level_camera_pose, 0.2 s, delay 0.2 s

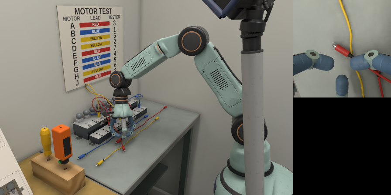R -85 537 868, 7 94 -34, -20 34 92, 24, tips 0 -20 132, 17 10 133, -17 10 133. Base. Camera 587, 1 37 93, 100 -3 0
R479634467507594466480534592024t500500500i500500500m500500500 B500500500

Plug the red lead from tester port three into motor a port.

R479642463509594466474535590024t500500501i501500500m499501500
